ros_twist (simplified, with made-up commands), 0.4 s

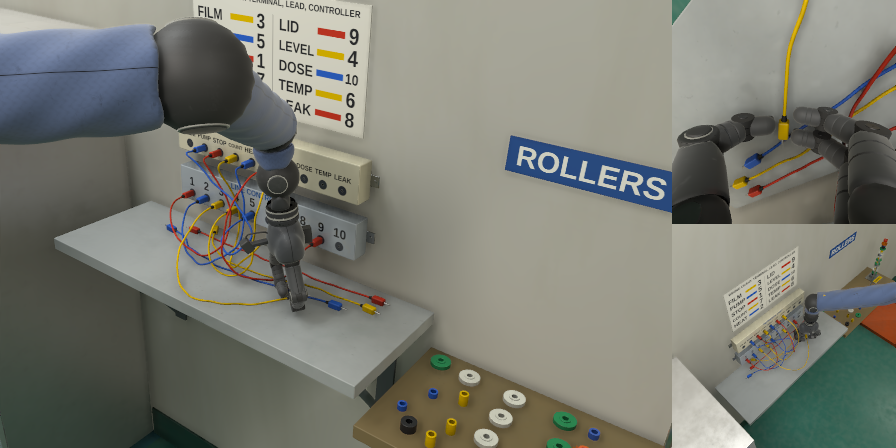R 911 -305 4, 11 -5 -99, 49 87 1, 19, tips 0 -21 158, 15 20 160, -15 20 160. Base. Camera 162 -1105 697, 66 61 -43, 70 -72 5

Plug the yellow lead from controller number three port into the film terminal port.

twist: {linear: {x: 0.000, y: -0.001, z: 0.000}, angular: {x: 0.00, y: 0.00, z: 0.00}}
gripper: {position: 0.009}
thumb: {thumb_x: 0.000, thumb_y: 0.015, thumb_z: -0.001}
index: {index_x: 0.000, index_y: -0.012, index_z: 0.000}
middle: {middle_x: 0.000, middle_y: -0.013, middle_z: -0.001}
cmd_vel: {linear: {x: 0.000, y: 0.000}, angular: {z: 0.000}}
